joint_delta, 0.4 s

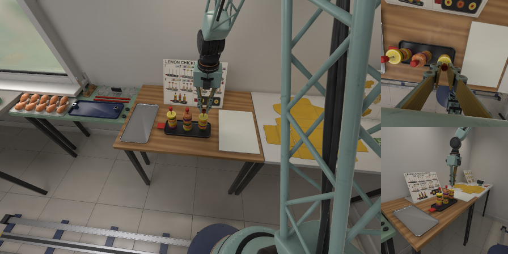R joints -18 32 117 0 31 18, 662 209 197, 0 0 -100, 0 -100 0, 19. Torso joints 163. Camera 55 218 786, 62 7 -78, 11 -99 0

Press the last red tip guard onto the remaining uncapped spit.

R500500500500500500515
